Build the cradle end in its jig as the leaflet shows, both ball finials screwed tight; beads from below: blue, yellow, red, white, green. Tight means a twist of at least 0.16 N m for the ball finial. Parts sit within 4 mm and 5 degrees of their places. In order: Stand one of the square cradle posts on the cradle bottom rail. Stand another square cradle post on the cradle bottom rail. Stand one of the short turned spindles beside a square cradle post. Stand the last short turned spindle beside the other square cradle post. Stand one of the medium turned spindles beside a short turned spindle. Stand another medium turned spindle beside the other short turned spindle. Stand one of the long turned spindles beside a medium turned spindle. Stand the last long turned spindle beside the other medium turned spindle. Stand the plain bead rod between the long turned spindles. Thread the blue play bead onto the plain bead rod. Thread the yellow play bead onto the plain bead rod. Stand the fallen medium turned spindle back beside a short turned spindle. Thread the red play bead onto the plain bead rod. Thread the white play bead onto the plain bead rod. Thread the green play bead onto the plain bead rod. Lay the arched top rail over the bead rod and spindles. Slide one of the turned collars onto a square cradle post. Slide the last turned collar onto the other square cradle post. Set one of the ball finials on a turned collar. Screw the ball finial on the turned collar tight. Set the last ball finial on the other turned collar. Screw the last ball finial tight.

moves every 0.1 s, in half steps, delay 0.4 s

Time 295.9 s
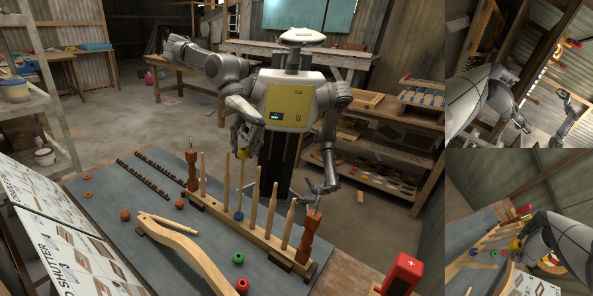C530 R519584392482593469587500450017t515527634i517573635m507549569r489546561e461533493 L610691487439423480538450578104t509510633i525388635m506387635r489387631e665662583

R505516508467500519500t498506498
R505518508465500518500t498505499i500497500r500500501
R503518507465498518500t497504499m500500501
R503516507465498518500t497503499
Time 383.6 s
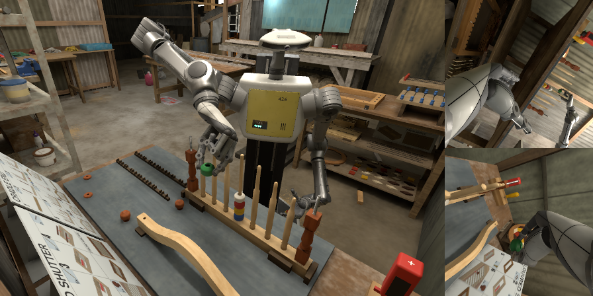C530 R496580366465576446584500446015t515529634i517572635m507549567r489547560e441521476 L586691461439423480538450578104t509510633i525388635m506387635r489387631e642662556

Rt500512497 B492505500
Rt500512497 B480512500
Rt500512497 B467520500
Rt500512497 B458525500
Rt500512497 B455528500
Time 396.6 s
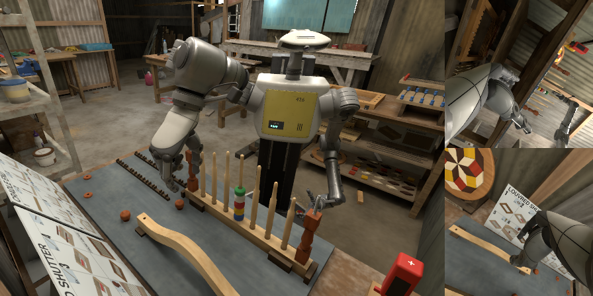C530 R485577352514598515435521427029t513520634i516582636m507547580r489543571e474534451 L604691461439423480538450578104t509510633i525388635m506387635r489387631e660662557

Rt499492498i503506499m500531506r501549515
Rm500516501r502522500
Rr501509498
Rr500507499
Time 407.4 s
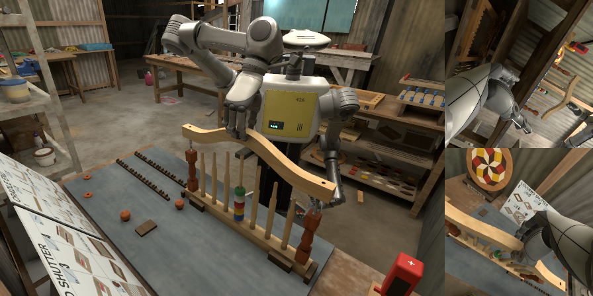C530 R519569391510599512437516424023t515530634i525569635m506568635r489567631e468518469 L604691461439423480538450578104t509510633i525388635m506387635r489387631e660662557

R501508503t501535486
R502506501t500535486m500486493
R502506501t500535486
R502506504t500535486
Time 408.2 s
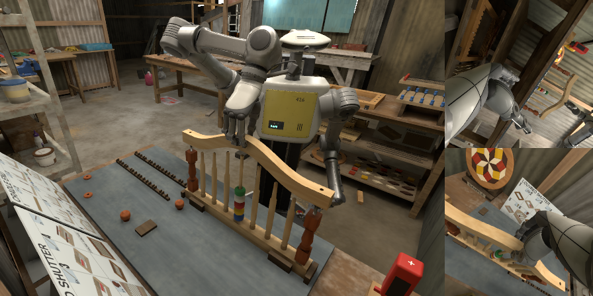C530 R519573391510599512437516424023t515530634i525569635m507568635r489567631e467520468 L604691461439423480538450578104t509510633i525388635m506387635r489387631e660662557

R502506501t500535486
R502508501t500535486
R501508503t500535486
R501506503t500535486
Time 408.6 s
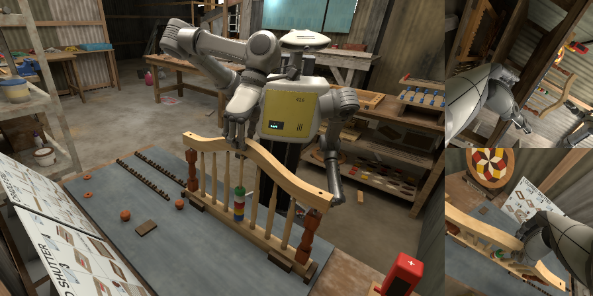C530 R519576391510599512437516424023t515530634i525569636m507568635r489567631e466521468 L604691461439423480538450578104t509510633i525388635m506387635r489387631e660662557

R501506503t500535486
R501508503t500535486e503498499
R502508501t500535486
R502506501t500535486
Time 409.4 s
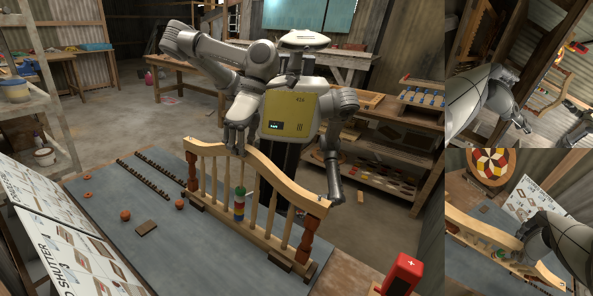C530 R519581391510599512437516424023t515530634i525569636m507568635r489567631e466522467 L604691461439423480538450578104t509510633i525388635m506387635r489387631e660662557

R501500503t500535486
Rt500535486
Rt500535486
R501496503t500535486
Rt500535486
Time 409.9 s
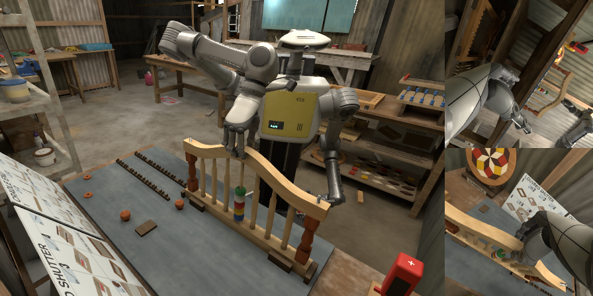C530 R519582391510599512437516424023t515530634i525569636m507568635r489567631e466523467 L604691461439423480538450578104t509510633i525388635m506387635r489387631e660662557

Rt500535486
Rt500535486
R502498501t500530490i498483494m499488495r500495498
Rt499513497i499493498m500495498r500498499
Rt500500499i500501500m501500500r500501500
Rt500500499m500501500
Ri500501500m500501500r500501500
Rt500501500i500501500m500501500r500501500
Rt500499500i500502500m500502500r500502500
Rt499495500i500507499m500507499r500507500
Rt499493501i500508500m500508500r500510500
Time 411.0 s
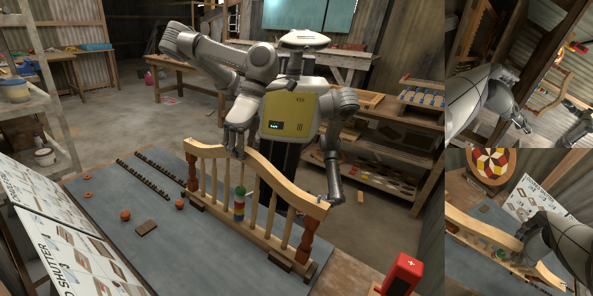C530 R519582391510599512437516424028t515527634i525571636m507570635r489569631e466523467 L604691461439423480538450578104t509510633i525388635m506387635r489387631e660662557

Rt499496500i500506500
Rt500499500i500502500m499502500
R499492502t500501500
R497484501t500501500
R496466500t500501500
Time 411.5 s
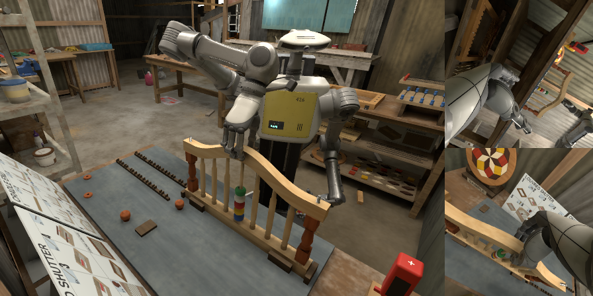C530 R519582391510599512437516424041t514521634i525579636m507578635r489578631e466523467 L604691461439423480538450578104t509510633i525388635m506387635r489387631e660662557

R488452500
R468456510499500502500
R444468522497498501500
R420482533497496501500
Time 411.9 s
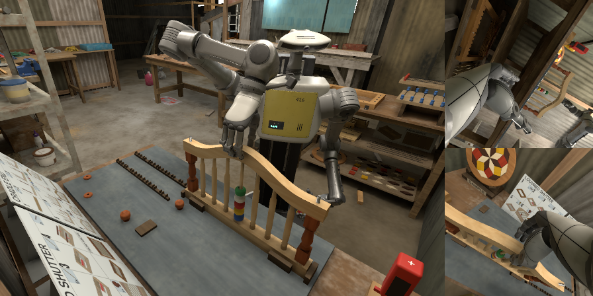C530 R519578390510599512437516424040t514522634i525579635m506578635r489579631e466522467 L604691461439423480538450578104t509510633i525388635m506387635r489387631e660662557

R404494541e439516568
R399500545499496502500e438520577
R400498546499496502500e442526577
R400500546499496502500e447532578
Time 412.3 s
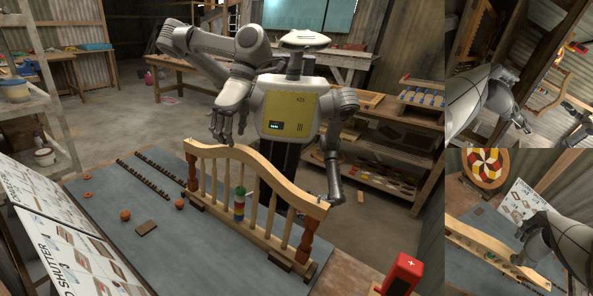C530 R507571394509599511438514423040t514522634i525579635m506578635r489579631e458522476 L604691461439423480538450578104t509510633i525388635m506387635r489387631e660662557

R399500545499496502500e452532576
R399498545499496502500
R401498544499496502500
R401498544499496502500
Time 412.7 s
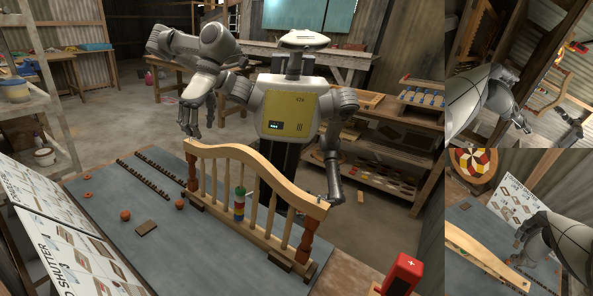C530 R485571404508599510441513421040t514522634i525579635m506578635r489579631e445528493 L604691461439423480538450578104t509510633i525388635m506387635r489387631e660662557

R401498544499496502500
R401498544499496502500
R401498544499496502500
R401500544499496502500
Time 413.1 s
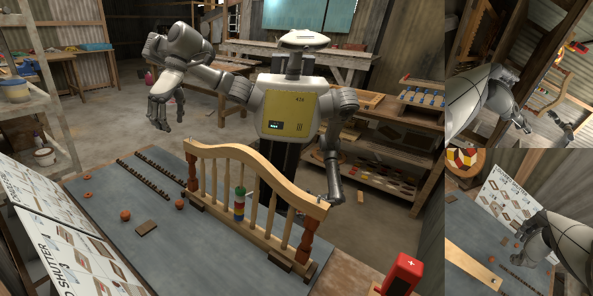C530 R462571413507599509443512419040t514522634i525579635m506578635r489579631e437536510 L604691461439423480538450578104t509510633i525388635m506387635r489387631e660662556

R401498544499496502500
R401498544498496503500
R403498546498496503500
R400498546499496502500
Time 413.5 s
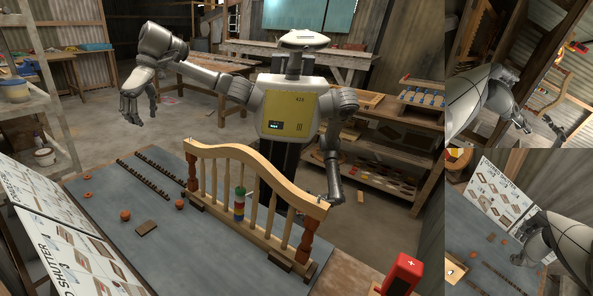C530 R440572423507599508446511417040t514522634i525579635m506578635r489579631e433543524 L604691461439423480538450578104t509510633i525388635m506387635r489387631e660662556

R401498544499496502500
R401498544498496503500
R401496544
R401498544499496502500
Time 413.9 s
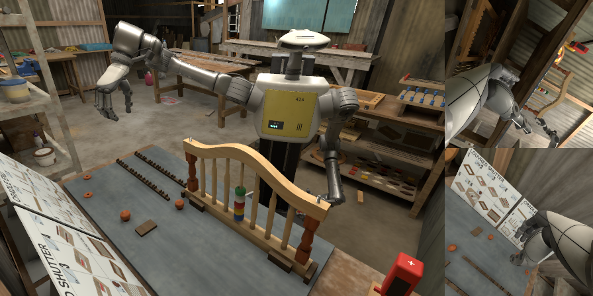C530 R417572433506600507449509415040t514522634i525579635m506578635r489579631e432548535 L604691461439423480538450578104t509510633i525388635m506387635r489387631e660662556

R401498544499496502500
R401498544498496503500
R404496544498496503500
R405498542498496503500
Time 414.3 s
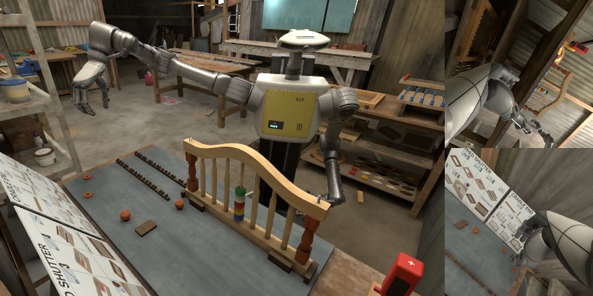C530 R394572442505600507452508413040t514522634i525579635m506578635r489579631e433550539 L604691461439423480538450578104t509510633i525388635m506387635r489387631e660662556

R411498541
R430498532501498503500
R457496520501498503500
R480496509e502490485
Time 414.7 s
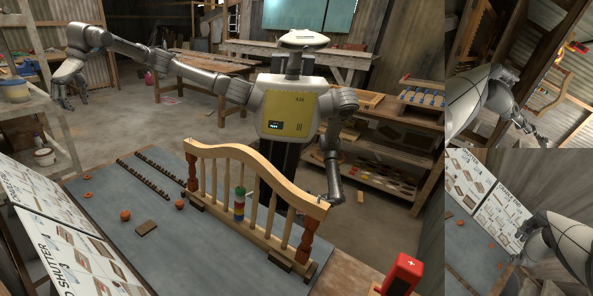C530 R372572452504600505455506411040t514522634i525579635m506578635r489579631e432549536 L604691461439423480538450578104t509510633i525388635m506387635r489387631e660662556

R495496504
hold
hold
hold
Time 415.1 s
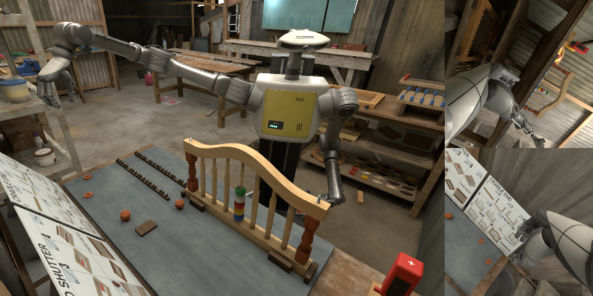C530 R361572457503600505456506411040t514522634i525579635m506578635r489579631e432547531 L604691461439423480538450578104t509510633i525388635m506387635r489387631e660662556

hold
hold
R506496501
hold
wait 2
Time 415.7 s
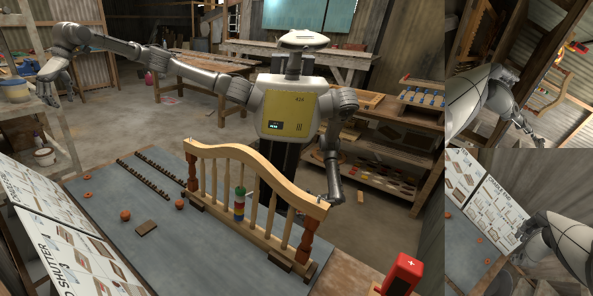C530 R361572457503600505455506411040t514522634i525579635m506578635r489579631e432547531 L604691461439423480538450578104t509510633i525388635m506387635r489387631e660662556

Rt500498501i500503501m500498499
Rt498490502i498513502m499484489r499491497
Rt496478501i495521501m499473472r499474480
Rt496474499i495526499m500476459r500467459
Rt497478497i494519497m501486464r500477448
Ri498511497m501496477r501491467
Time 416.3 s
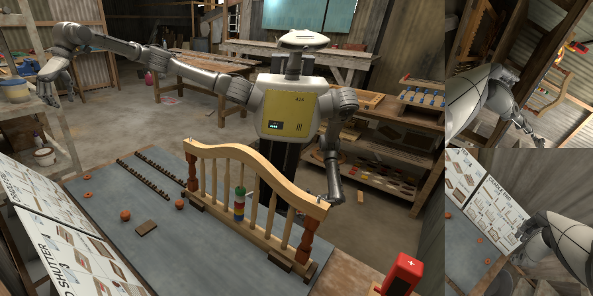C530 R361572457503600505455506411043t513519635i524584637m506572632r489577631e432547531 L604691461439423480538450578104t509510633i525388635m506387635r489387631e660662556

Ri497503499
Rm500500494r501500494
Rt500503501i498501500
R503508502t501506501i500497500
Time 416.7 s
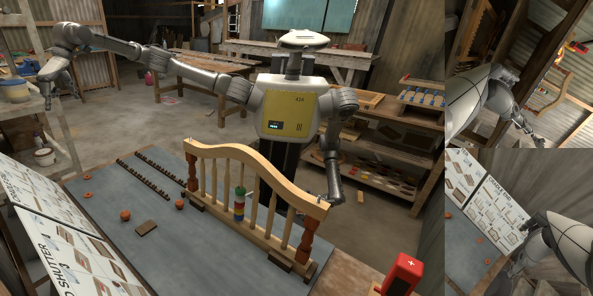C530 R361572457503600505455506411070t509491633i518608636m506547586r489543577e432547531 L604691461439423480538450578104t509510633i525388635m506387635r489387631e660662556

R503524502t501509501i500493501
R502550501t502510500i500491500
R502576501t502509500i500490500
R502594501t502509498i500490497
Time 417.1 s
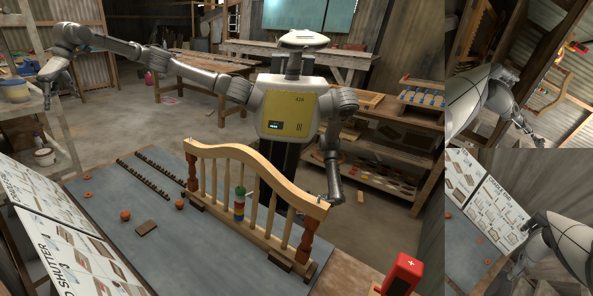C530 R361573457503600505455506411069t509493634i516608635m506547580r490543571e432548531 L604691461439423480538450578104t509510633i525388635m506387635r489387631e660662556

R503600502t502509495i500490494
R503602502t502510492i500490491
R502604501t502509490i500491491
R502602501t502509493i500495495
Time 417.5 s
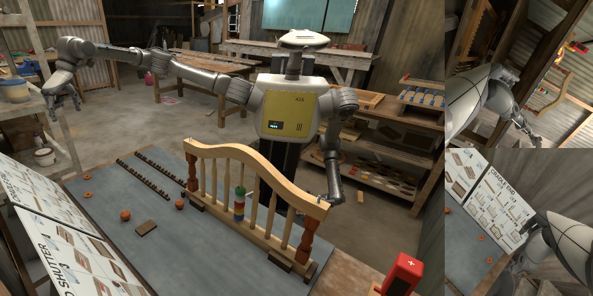C530 R361589456503600506455506411049t511506634i516595635m506547580r490543571e432551536 L604691461439423480538450578104t509510633i525388635m506387635r489387631e660662556

R503602499t501503496i500496497
R502602501t500501499i500496499
R503602502
R503596502t500501500
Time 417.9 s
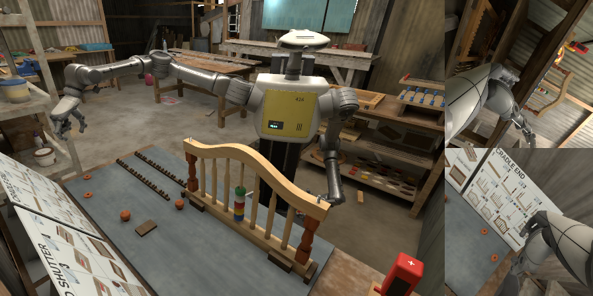C530 R361612456503600506455506411031t514518623i516583624m506547580r490543571e431553538 L604691461439423480538450578104t509510633i525388635m506387635r489387631e660662556

R502586501t500503500
R502562501t500501500i500498499e495504464
R502538501t500507499i501492498m500500498r500500498e497502475
R503512499t500501500i500501500m501500500r499500500
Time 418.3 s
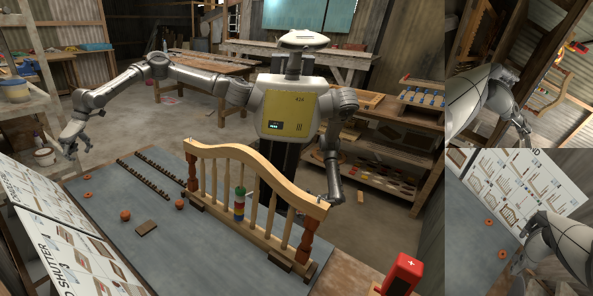C530 R361635456503600505455506411028t515519622i517579623m506547580r490543571e430555533 L604691461439423480538450578104t509510633i525388635m506387635r489387631e660662556

Rt500501500m500500501r500500501
Ri499504501
hold
hold
